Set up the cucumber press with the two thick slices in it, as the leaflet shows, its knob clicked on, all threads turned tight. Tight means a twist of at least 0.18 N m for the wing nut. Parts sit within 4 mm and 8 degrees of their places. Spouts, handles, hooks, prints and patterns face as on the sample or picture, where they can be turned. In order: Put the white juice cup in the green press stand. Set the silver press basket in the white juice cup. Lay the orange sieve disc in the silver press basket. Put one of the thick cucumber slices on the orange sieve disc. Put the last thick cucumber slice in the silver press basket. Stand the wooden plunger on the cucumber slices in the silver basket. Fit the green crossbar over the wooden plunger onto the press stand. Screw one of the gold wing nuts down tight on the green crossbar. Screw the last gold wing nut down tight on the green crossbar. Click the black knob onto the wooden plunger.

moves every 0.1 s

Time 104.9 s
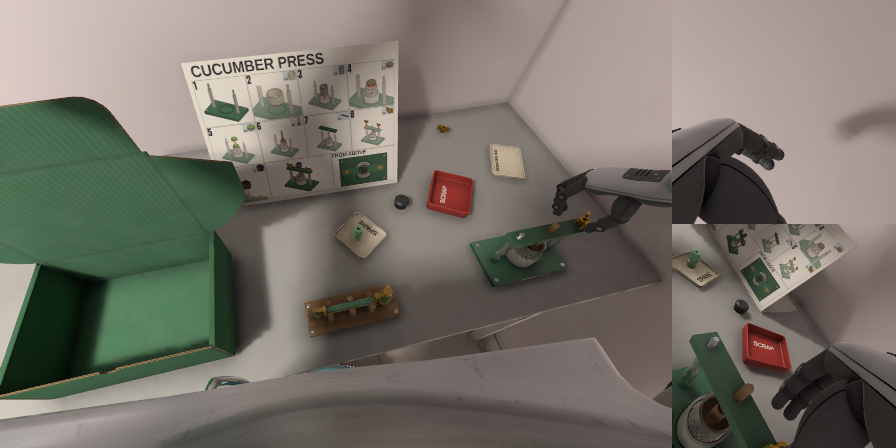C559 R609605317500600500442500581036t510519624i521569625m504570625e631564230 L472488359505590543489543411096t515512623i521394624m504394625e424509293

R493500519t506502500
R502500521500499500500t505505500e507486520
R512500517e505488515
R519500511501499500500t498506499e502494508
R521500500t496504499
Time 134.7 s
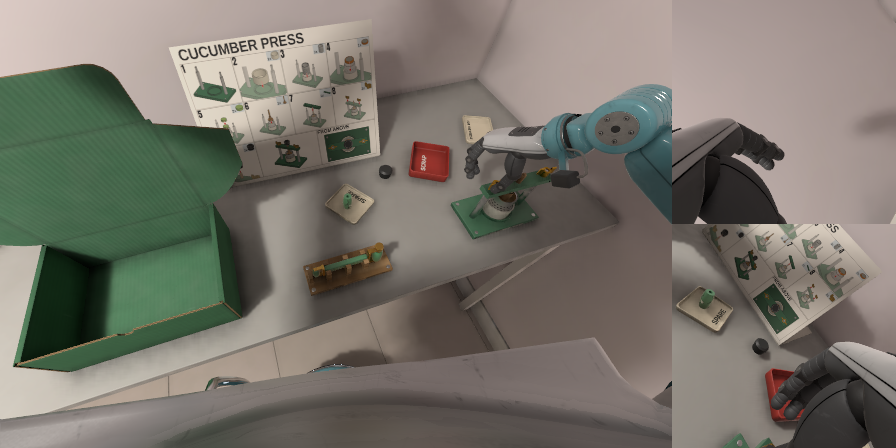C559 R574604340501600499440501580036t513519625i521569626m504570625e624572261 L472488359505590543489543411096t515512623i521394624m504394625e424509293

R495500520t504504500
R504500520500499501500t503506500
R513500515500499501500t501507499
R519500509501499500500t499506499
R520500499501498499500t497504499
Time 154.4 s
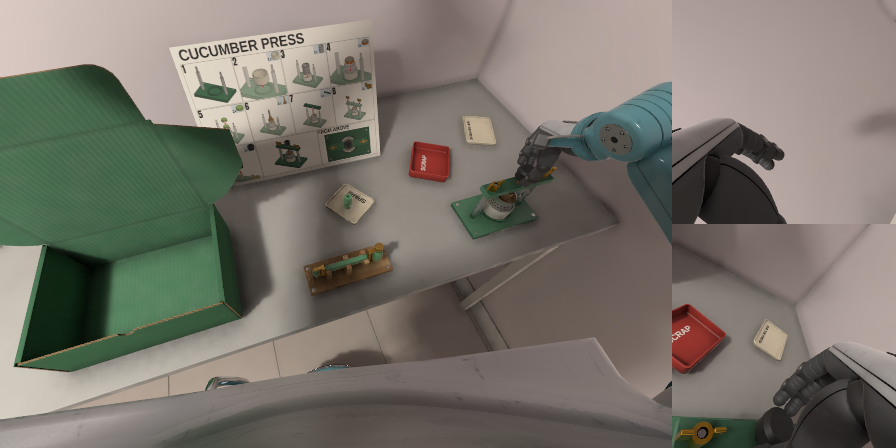C559 R595601342497600501530500595041t516518625i521574626m505574625e621577257 L472488359505590543489543411096t515512623i521394624m504394625e424509293

R500493500500500499500t499501500
R500489500500500498500i500499500
R500489499499500498500
R499493498
hold
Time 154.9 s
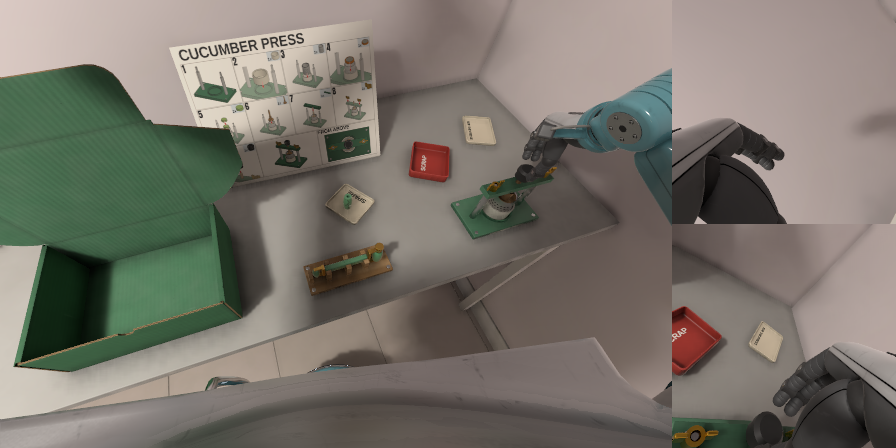C559 R595597342500600500530500595040t515519625i521574626m505574625e622576259 L472488359505590543489543411096t515512623i521394624m504394625e424509293

R500499500
hold
hold
R500500500500500499500t500504500i500495500m500497500
Rt500506500i500492500m500495500
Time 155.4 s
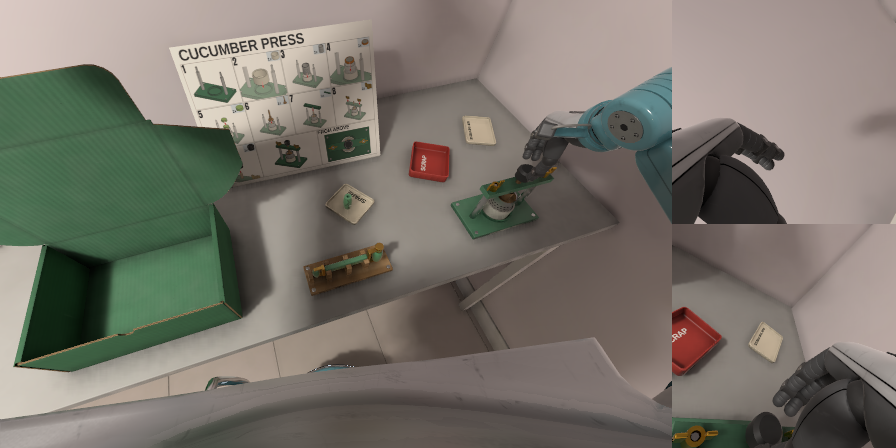C559 R595597342500600500530500595038t515520625i521572626m505573625e622576259 L472488359505590543489543411096t515512623i521394624m504394625e424509293

Rt500506500i500492500m500495500
Rt500505500i500492499m500495500
Rt500505500i500492499m499495500
Rt500505500i500493500m499495500
Rt500505500i500495500m500495500
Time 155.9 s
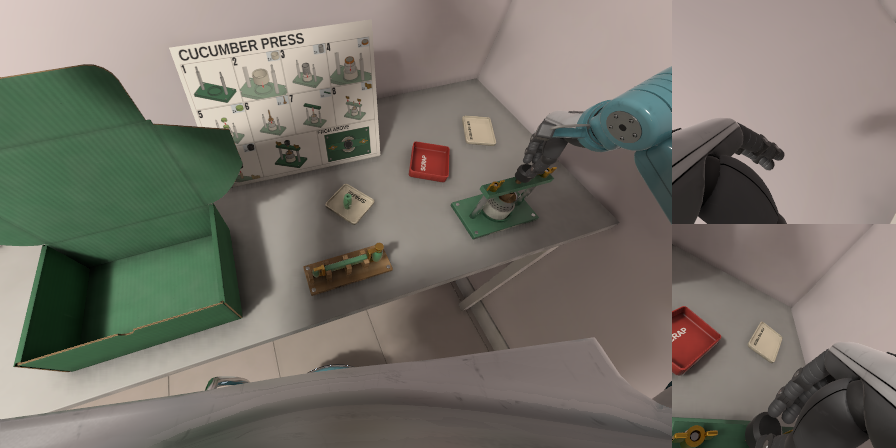C559 R595596342500600500530500595019t515529625i521559626m504565625e622576260 L472488359505590543489543411096t515512623i521394624m504394625e424509293

Rt500505500i500494500m500495500
Rt500506500i500494500m500495500
Rt500506500i500494500m500495500
Rt500506500m500494500
Rt500506499m500494499
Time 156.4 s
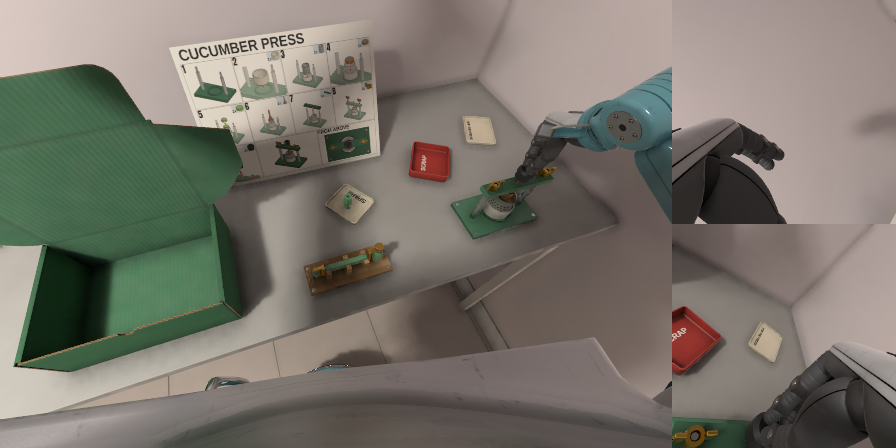C559 R595596342500600500530500595002t516537625i521552626m504557626e622576260 L472488359505590543489543411096t515512623i521394624m504394625e424509293

R500501500t500506500m500494500
R500504500t500504499i500497499m500499500
R500507500t501511496i500492497m500497499
R500508500t501513495i499491496m500497498
R500510500t502520492i498486494m501494497
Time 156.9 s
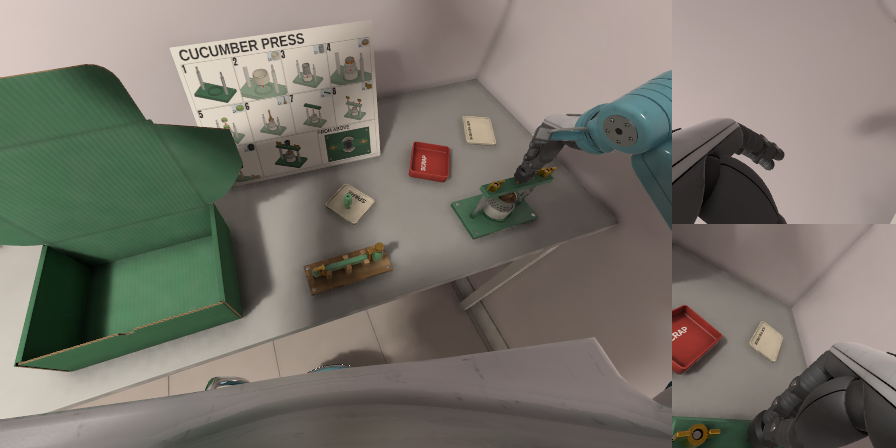C559 R595598342500600501530499595000t515542624i521550626m504552625e622576259 L472488359505590543489544411096t515512623i521394624m504394625e424509293

R501513500t503525488i498483491m501494496
R502515500i500483492
R502514500m500495498
R501514500
hold
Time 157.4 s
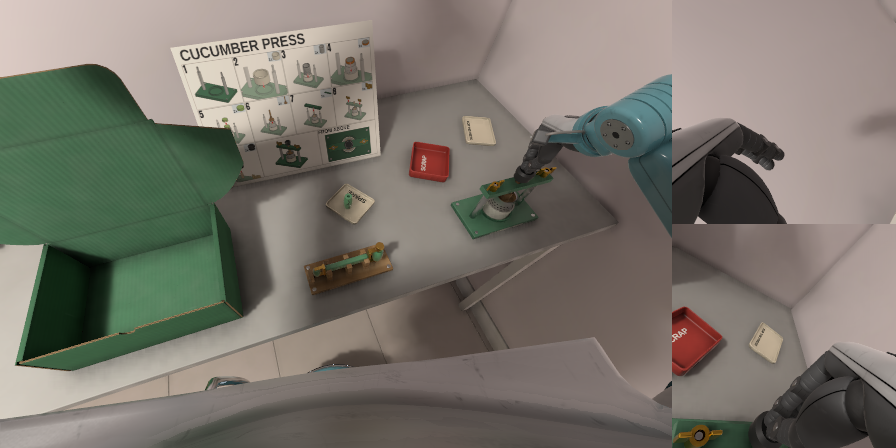C559 R595598343500600502530498595000t513544623i520549625m504549624e622577259 L472488359506590543489544411096t515512623i521394624m504394625e424509293

hold
R502510500t504519491i500487494m500498498
R502505500t503502498i501502499m500509501
R501495499t502483501i501519501m500519502
R499483498t501476502i501523501m500522502
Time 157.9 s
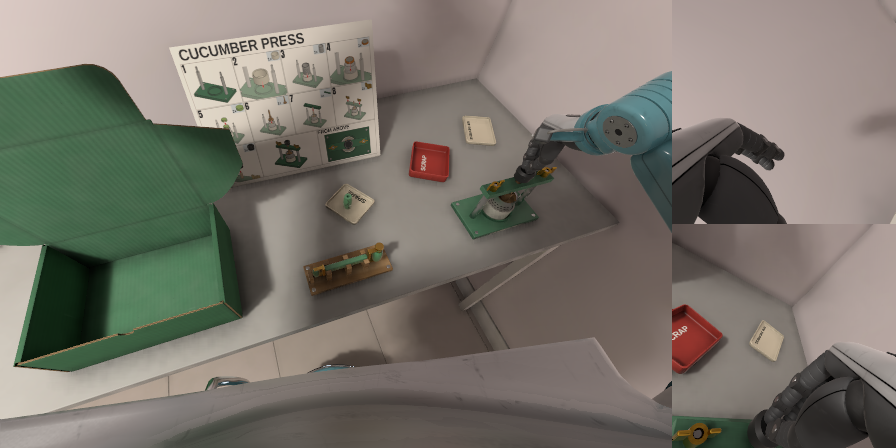C559 R595598342500600500530499595000t514543623i521551625m504554624e622576259 L472488359505590543489543411096t515512623i521394624m504394625e424509293

R495472493i500520501m500516501
R491470487m500508500e506488507
R488474483t500496500
R486479481e507487503
R488484483e510482500
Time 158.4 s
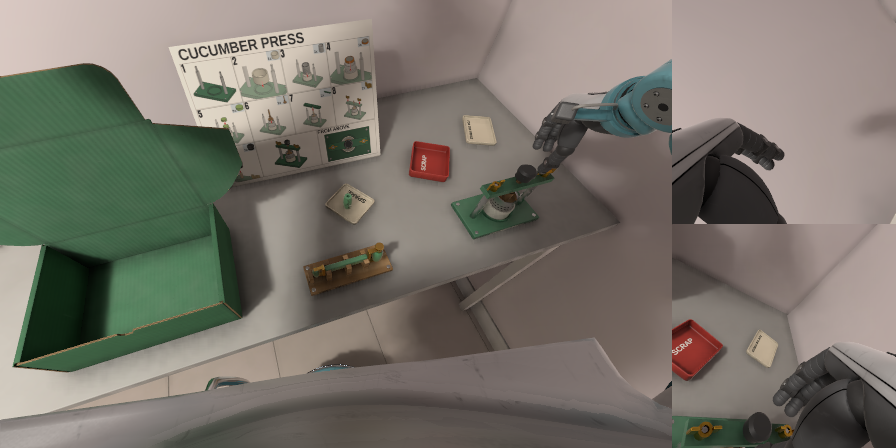C559 R590584335501600501530499595039t515520625i521574626m504574625e624570262 L472487359505590543489543411096t515512623i521394624m504394625e424509293

R491490488e511481499
R496495494
hold
R500500500
hold
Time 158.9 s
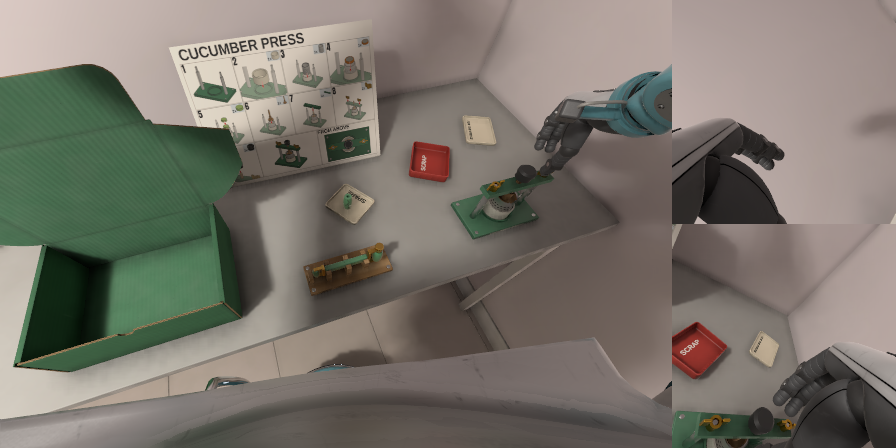C559 R587581331501600500530499595040t515520625i521574626m504574625e627565262 L472488359505590543489543411096t515512623i521394624m504394625e424509293

hold
hold
hold
hold
hold
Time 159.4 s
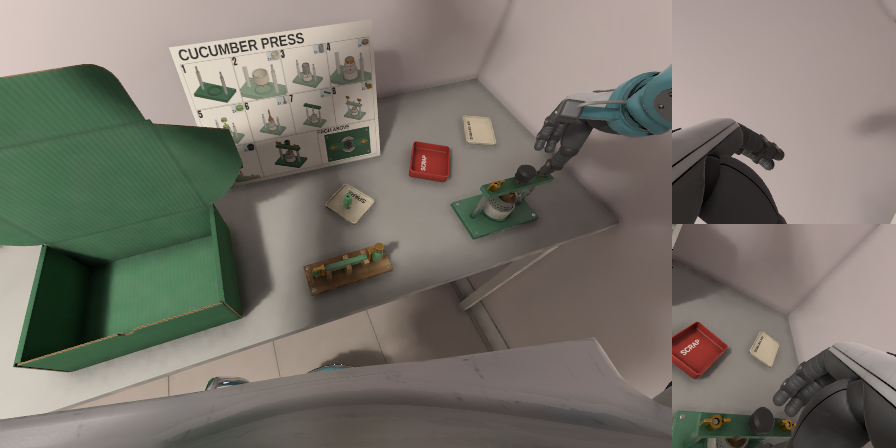C559 R587581331500600500530500595040t515520625i521574626m504574625e627565262 L472488359505590543489543411096t515512623i521394624m504394625e424509293

hold
hold
hold
hold
hold
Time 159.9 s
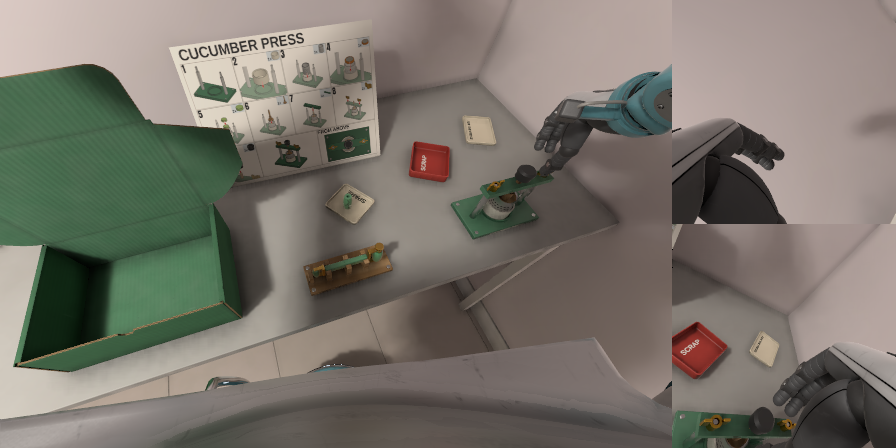C559 R587581331500600500530500595040t515520625i521574626m504574625e627565262 L472488359505590543489543411096t515512623i521394624m504394625e424509293

done
